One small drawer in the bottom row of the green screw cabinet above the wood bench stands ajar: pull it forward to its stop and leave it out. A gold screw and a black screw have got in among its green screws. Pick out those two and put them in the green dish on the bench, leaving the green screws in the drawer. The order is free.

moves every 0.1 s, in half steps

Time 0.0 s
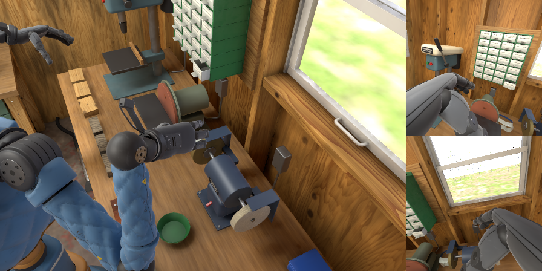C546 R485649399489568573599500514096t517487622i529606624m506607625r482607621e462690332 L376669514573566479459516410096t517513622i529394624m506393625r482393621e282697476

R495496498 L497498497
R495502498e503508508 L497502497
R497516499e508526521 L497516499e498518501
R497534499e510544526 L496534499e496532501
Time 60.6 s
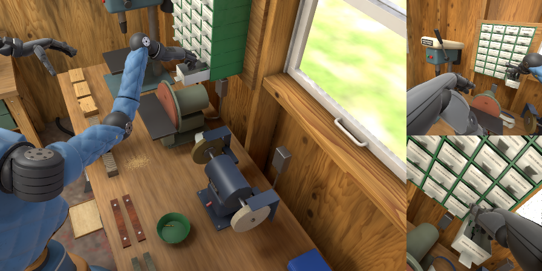C546 R480696527522597510588476542000t566595579i527581604m506585611r484579605e434690441 L376681514573566479459516410096t517513622i529394624m506393625r482393621e281709476

R488452491498500505500
R493468492
R495482493
hold
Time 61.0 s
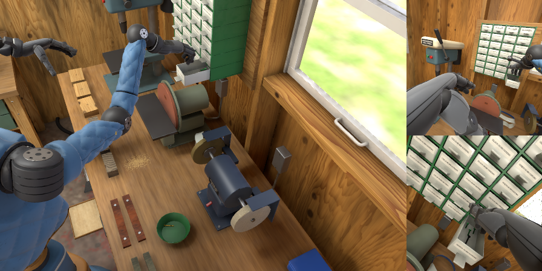C546 R479690526520598510588478542000t566595579i527581604m506585611r484579605e434686442 L375681514573566479459516410096t517513622i529394624m506393625r482393621e281709476

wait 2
Rt503496502i500501503
Rt512476516i500507512m500504504r500502503
Rt505445534i501520517m500508507r499508509
Rt476418542i501519515m500514511r499518514
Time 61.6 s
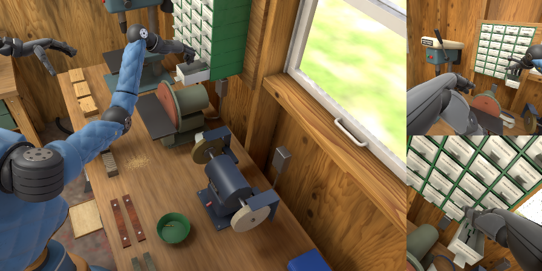C546 R479690526520598510588478542000t577574594i528590617m506589615r484582609e434686442 L375681514573566479459516410096t517513622i529394624m506393625r482393621e280709476

Rt446417530i502518506m500518510r498522512
Rt446441511i500506502r498518506
Rt469471499i500502500
Rt487487496r500504500
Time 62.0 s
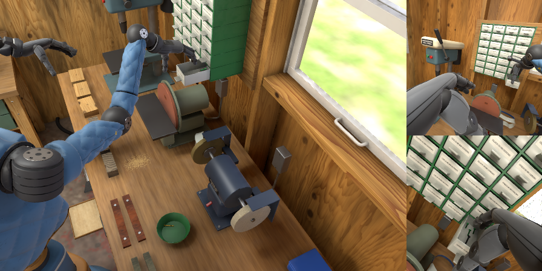C546 R479690526520598510588478542096t523492624i529606623m506607625r482606621e434686442 L375681514573566479459516410096t517513622i529394624m506393625r482393621e280709476

Rt494495498
hold
hold
hold
hold
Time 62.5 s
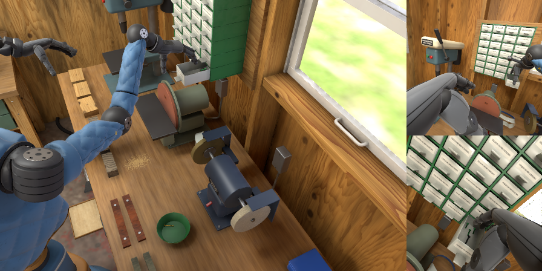C546 R479690526520598510588478542096t517487622i529606623m506607625r482607621e434686442 L375681514573566479459516410096t517513622i529394624m506393625r482393621e280709476

R506506500497500499500
R513518502493500498500
R516528503493500498500
R517536505496500499500
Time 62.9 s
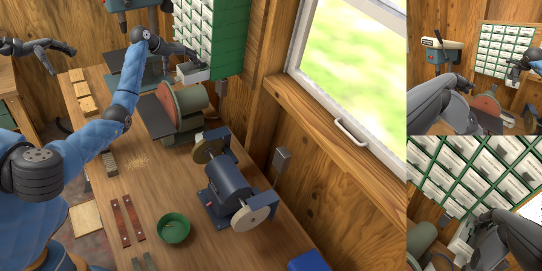C546 R481694527521598506588479543096t517487622i529606623m506607625r482607621e434685443 L375681514573566479459516410096t517513622i529394624m506393625r482393621e280709476

R514540503
R511536500
R506526498
R501518497500500500500
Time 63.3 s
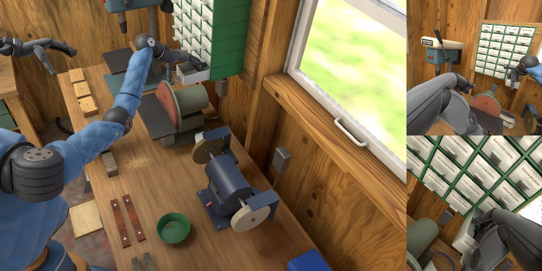C546 R484702528520598505588479543096t517487622i529606623m506607625r482607621e435687442 L376682514573566479459516410096t517513622i529394624m506393625r482393621e280709476

R499514498
R499512498
R499506496
hold
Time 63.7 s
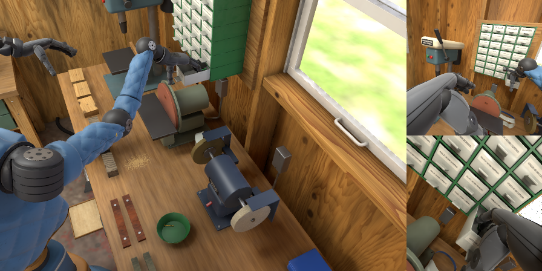C546 R484705528520598505588480543096t517487622i529606623m506607625r482607621e434688442 L375682514573566479459516410096t517513622i529394624m506393625r482393621e280709476

hold
hold
hold
hold
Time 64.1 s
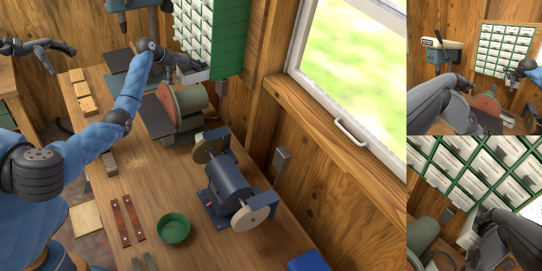C546 R484705528520598505588480543096t517487622i529606623m506607625r482607621e434688442 L376682514573566479459516410096t517513622i529394624m506393625r482393621e280709476

R499494496
hold
hold
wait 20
R499498496498500501500
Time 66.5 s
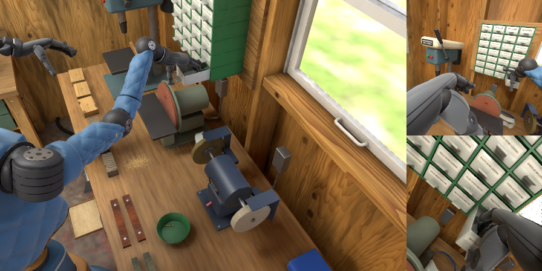C546 R484705528520598505588480543096t517487622i529606623m506607625r482607621e435688442 L375681514573566479459516410096t517513622i529394623m506393625r482393621e280709476

R498500494499500503500
R496502495
R496502495499500503500
R494498496
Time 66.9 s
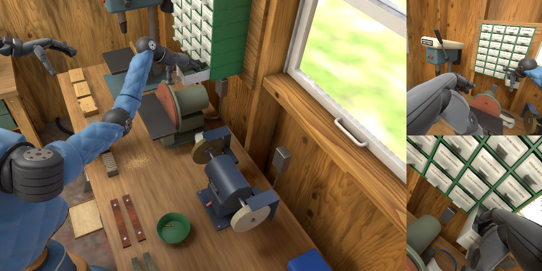C546 R483705528519598504588482543096t517487622i529606623m506608624r482607621e434687442 L375681514573566479459516410096t517513622i529394624m506393625r482393621e280709476

R493498494498500505500
R493498494
R492498495498502505500
R492496495498502507500
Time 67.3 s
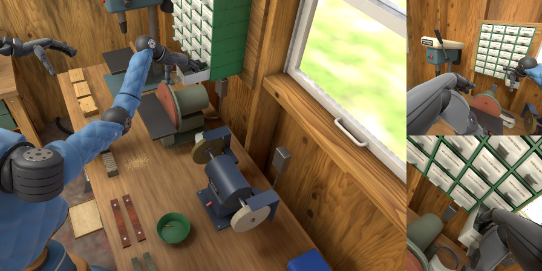C546 R482705527515599502589485543096t517487622i529606623m506608624r482607621e434687442 L375681514573566479459516410096t517513622i529394624m506393625r482393621e280709476

R494496496496500508500
R494494496498500505500
R494494496499500503500
hold
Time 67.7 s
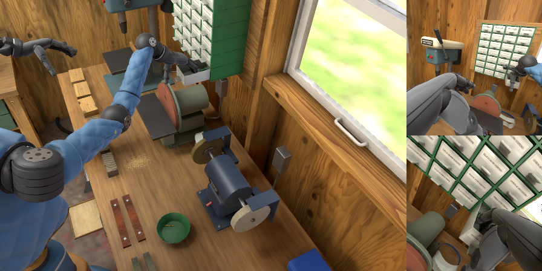C546 R481705527512599500590489543096t517487622i529606623m506607625r482607621e434685443 L376682514573566479459516410096t517513622i529394624m506393625r482393621e281709476

R499496496
hold
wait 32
R501498496
R502498495
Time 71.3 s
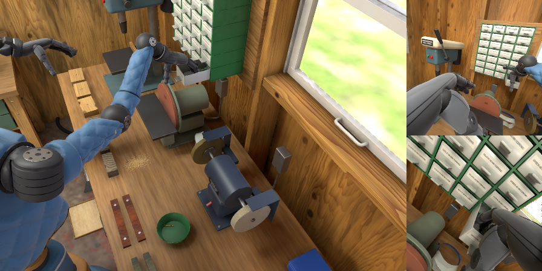C546 R481705527512599500590489543096t517487622i529606623m506607625r482607621e434685443 L375681514573566479459516410096t517513622i529394624m506393625r482393621e280709476

hold
R500498494
R496498495
R494498496
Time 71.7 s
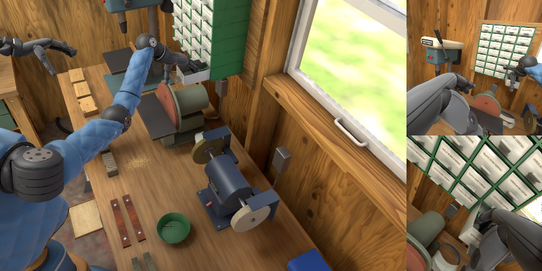C546 R481705527512599500590489543096t517487622i529606623m506607625r482607621e434685443 L376681514573566479459516410096t517513622i529394624m506393625r482393621e280709476

R492496496
R490496497
R490496497
R490496497
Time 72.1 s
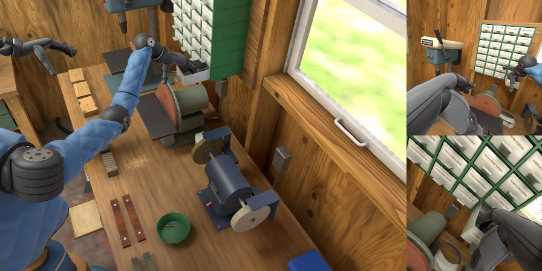C546 R479705527512599500590489543096t517487622i529606623m506607625r482607621e433686443 L375681514573566479459516410096t517513622i529394624m506393625r482393621e280709476

R492496496
R492496496
R497494497
R501490496501500497500
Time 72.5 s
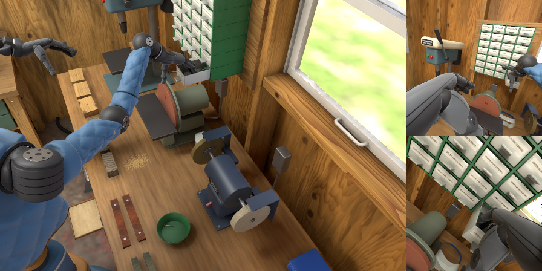C546 R478705527512599500589489543096t517487622i529606623m506607625r482607621e432686443 L375681514573566479459516410096t517513622i529394624m506393625r482393621e280709476

R502480495
R501470496502500495500
R498448494508500493500e508490499
R495436493512500491500
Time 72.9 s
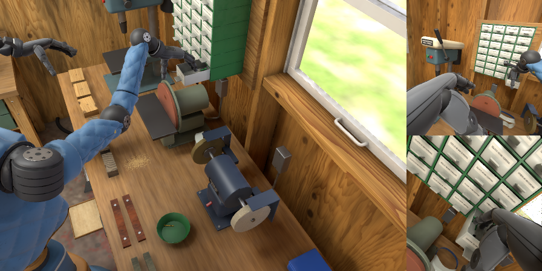C546 R478696527517598505589483543096t517487622i529606623m506607625r482607621e433685443 L375681514573566479459516410096t517513622i529394624m506393625r482393621e280709476

R497444492510500492500
R497462492507500495500
R498480494
R499492496502500499500
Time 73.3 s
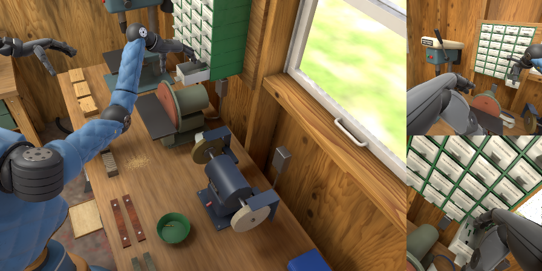C546 R478690526520598509588478542096t517487622i529606623m506607625r482607621e434685443 L375682514573566479459516410096t517513622i529394624m506393625r482393621e280709476

hold
hold
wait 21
Rt515506502i501507497m500503499
Rt546537498i502516492m500512497r499507498
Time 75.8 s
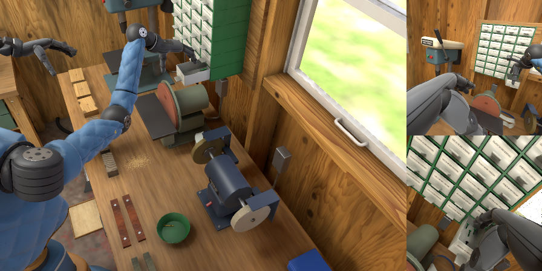C546 R478690526520598509588478542096t525490623i529610622m506608624r482607621e434685443 L375681514573566479459516410096t517513622i529394624m506393625r482393621e280709476

Rt560568482i503530480m500528492r498517493
Rt542589461i503528478m500535485r497525487
Rt501584454i502518484m500527485r497529479
hold
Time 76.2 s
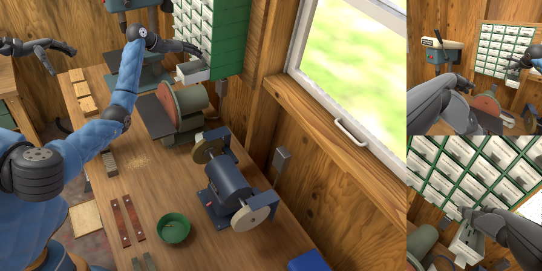C546 R478690527520598509588478542039t577587582i533639600m506645609r479637604e434685443 L375682514573566479459516410096t517513622i529394624m506393625r482393621e280709476

Rt480525486i500504496m500510490r499508493
Rt489508497i499494504m500504496r500500501
Rt498500501i497472513m500484509r501488509
Rt503497503i495451511m500461513r503467515
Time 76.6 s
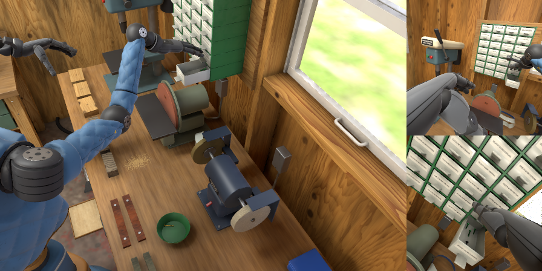C546 R478690526520598509588478542015t562601575i531623609m506640611r479635606e434685443 L375681514573566479459516410096t517513622i529394624m506393625r482393621e280709476

Rt504495503i495453501m500443506r505448508
Rt503496503i497468493m500455496r504452497
Rt502497502m500475494
Rm500491496r501490495
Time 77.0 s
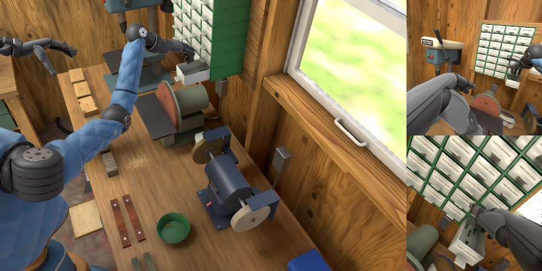C546 R478690526520598509588478542000t566596579i527582605m506587612r484581607e434685443 L375681514573566479459516410096t517513622i529394624m506393625r482393621e280709476

Rr500496497
hold
R501502497501500497500m500499500
R504508499504500494500
R511520500508500486500
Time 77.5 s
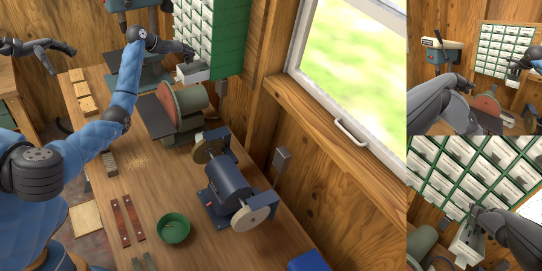C546 R479691527522597510588476541000t566595579i527581605m506585611r484579605e434687442 L375681514573566479459516410096t517513622i529394624m506393625r482393621e280709476

R515530501508500482500
R515536501507500485500
R514540503
R512544504
